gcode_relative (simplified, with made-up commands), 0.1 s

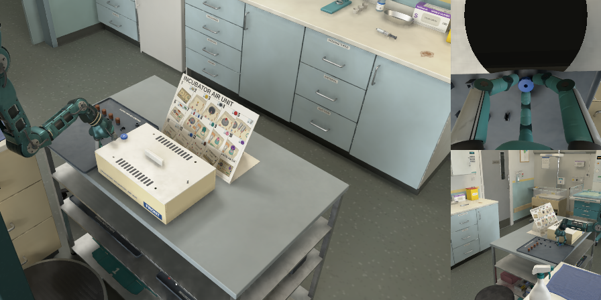R 438 13 20, 0 -3 -100, -83 56 -2, 29, tips 0 -23 153, 20 11 153, -20 11 153. Base. Camera -417 -1290 1308, 60 47 -65, 64 -76 4

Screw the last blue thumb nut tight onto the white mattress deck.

G91 G1 X0.0 Y0.0 Z0.0 A0.0 B0.0 C0.0 S20.2
M100 (thumb) 0.0 1.9 0.0
M100 (index) -2.5 -1.5 0.1
M100 (middle) 2.6 -1.5 0.0
